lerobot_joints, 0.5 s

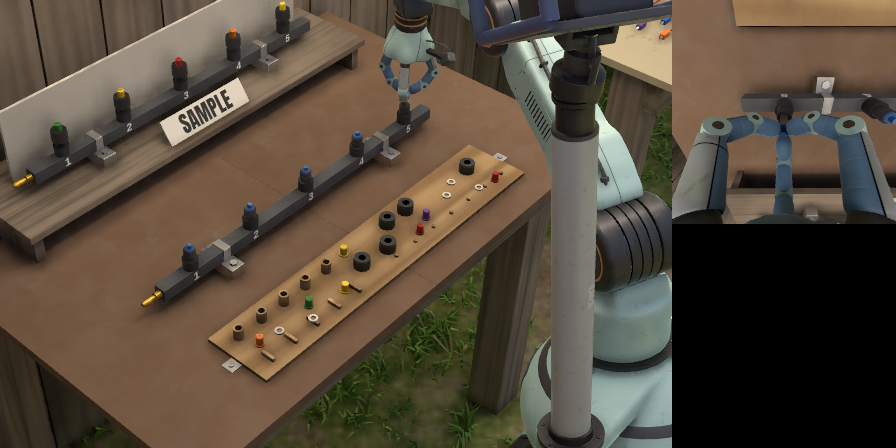R joints 26 47 57 5 68 -87, 567 -280 909, 0 0 -100, 50 87 0, 11, tips 0 -13 132, 12 5 132, -11 6 132. Torso joints 236. Base. Camera -495 1148 2109, 49 -57 -65, -75 -66 2
{"j1.pos": 25.9, "j2.pos": 47.0, "j3.pos": 57.1, "j4.pos": 4.7, "j5.pos": 67.5, "j6.pos": -87.5, "grip.pos": 7, "thumb_x.pos": 0.0, "thumb_y.pos": -13.4, "thumb_z.pos": 132.0, "index_x.pos": 12.3, "index_y.pos": 4.9, "index_z.pos": 131.7, "middle_x.pos": -11.4, "middle_y.pos": 6.5, "middle_z.pos": 132.1, "t1.pos": 236.0, "forward.pos": 0.0, "left.pos": 0.0, "turn_left.pos": 0.0}

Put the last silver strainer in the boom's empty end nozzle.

{"j1.pos": 25.7, "j2.pos": 48.6, "j3.pos": 58.2, "j4.pos": 4.7, "j5.pos": 64.8, "j6.pos": -87.6, "grip.pos": 0, "thumb_x.pos": 0.0, "thumb_y.pos": -11.0, "thumb_z.pos": 130.2, "index_x.pos": 9.4, "index_y.pos": 2.6, "index_z.pos": 129.8, "middle_x.pos": -8.7, "middle_y.pos": 4.7, "middle_z.pos": 130.1, "t1.pos": 236.0, "forward.pos": -0.1, "left.pos": 0.1, "turn_left.pos": 0.0}
